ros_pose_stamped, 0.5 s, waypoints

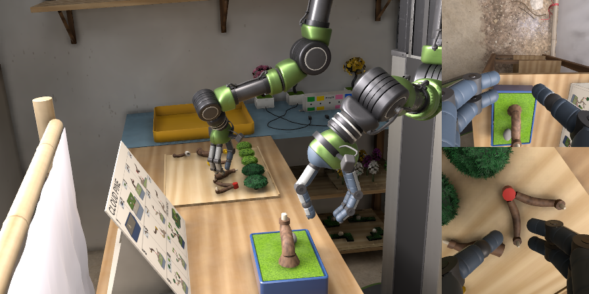R 411 -345 75, 2 2 -100, 86 51 3, 26, tips 0 -22 145, 12 21 146, -12 21 147. L 535 378 267, 17 5 -98, 91 -39 14, 36, tips 0 27 145, 12 -25 146, -12 -26 146. Base. Camera 1070 1118 734, -38 -86 -34, -90 43 -6
right_pose: {position: {x: 0.4107, y: -0.3451, z: 0.0747}, orientation: {x: 0.497, y: 0.868, z: 0.014, w: 0.006}}
right_gripper: {position: 0.0265}
right_thumb: {thumb_x: 0.0000, thumb_y: -0.0225, thumb_z: 0.1454}
right_index: {index_x: 0.0115, index_y: 0.0211, index_z: 0.1463}
right_middle: {middle_x: -0.0115, middle_y: 0.0211, middle_z: 0.1467}
left_pose: {position: {x: 0.5352, y: 0.3782, z: 0.2666}, orientation: {x: 0.828, y: 0.553, z: 0.087, w: 0.027}}
left_gripper: {position: 0.0359}
left_thumb: {thumb_x: 0.0000, thumb_y: 0.0274, thumb_z: 0.1454}
left_index: {index_x: 0.0115, index_y: -0.0254, index_z: 0.1463}
left_middle: {middle_x: -0.0115, middle_y: -0.0259, middle_z: 0.1465}
base: {forward: 0.0000, left: 0.0000, turn_left: 0.000}

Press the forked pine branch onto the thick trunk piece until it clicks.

right_pose: {position: {x: 0.4122, y: -0.3459, z: 0.0612}, orientation: {x: 0.497, y: 0.868, z: 0.014, w: 0.006}}
right_gripper: {position: 0.0266}
right_thumb: {thumb_x: 0.0000, thumb_y: -0.0226, thumb_z: 0.1454}
right_index: {index_x: 0.0115, index_y: 0.0210, index_z: 0.1463}
right_middle: {middle_x: -0.0115, middle_y: 0.0209, middle_z: 0.1468}
left_pose: {position: {x: 0.5348, y: 0.3772, z: 0.2669}, orientation: {x: 0.828, y: 0.553, z: 0.087, w: 0.026}}
left_gripper: {position: 0.0364}
left_thumb: {thumb_x: 0.0000, thumb_y: 0.0277, thumb_z: 0.1452}
left_index: {index_x: 0.0115, index_y: -0.0257, index_z: 0.1463}
left_middle: {middle_x: -0.0115, middle_y: -0.0264, middle_z: 0.1463}
base: {forward: 0.0001, left: -0.0001, turn_left: 0.000}
